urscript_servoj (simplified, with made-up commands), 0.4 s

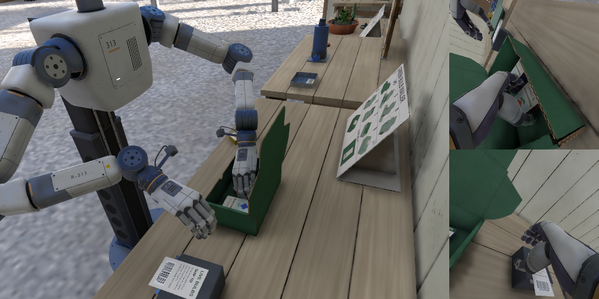R joints 10 59 -38 127 -7 -63 75, 508 -287 129, 40 -6 -91, 90 -14 40, 46, tips 15 16 124, 21 77 125, 4 77 125, -13 78 121, -27 80 110. L joints 60 27 -92 89 66 -34 -32, 523 -15 19, 30 -1 -95, 1 100 0, 68, tips 15 -5 125, 21 -90 125, 4 -88 126, -13 -87 122, -27 -89 109. Torso joints 740. Base. Camera 793 -682 688, -38 72 -58, 91 41 -7
right: servoj([0.1750, 1.0380, -0.6717, 2.2146, -0.1183, -1.1001, 1.3013])
right: rq_move(132)
right: set_thumb([0.015, 0.016, 0.124])
right: set_index([0.021, 0.077, 0.125])
right: set_middle([0.004, 0.077, 0.125])
right: set_ring([-0.013, 0.078, 0.121])
right: set_little([-0.027, 0.080, 0.110])
left: servoj([1.0498, 0.4755, -1.6122, 1.5555, 1.1461, -0.5890, -0.5543])
left: rq_move(73)
left: set_thumb([0.015, -0.005, 0.125])
left: set_index([0.021, -0.090, 0.125])
left: set_middle([0.004, -0.088, 0.126])
left: set_ring([-0.013, -0.087, 0.122])
left: set_little([-0.027, -0.089, 0.109])
set_torso([0.740])
set_base([0.000, 0.000, 0.0000])

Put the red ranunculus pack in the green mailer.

right: servoj([0.1750, 1.0397, -0.6706, 2.2171, -0.1168, -1.1012, 1.3017])
right: rq_move(133)
right: set_thumb([0.015, 0.017, 0.124])
left: servoj([1.1166, 0.5070, -1.6048, 1.6464, 1.1485, -0.6468, -0.4842])
left: rq_move(51)
left: set_thumb([0.015, -0.001, 0.125])
left: set_index([0.021, -0.093, 0.125])
left: set_middle([0.004, -0.093, 0.126])
left: set_ring([-0.013, -0.092, 0.122])
left: set_little([-0.027, -0.094, 0.107])
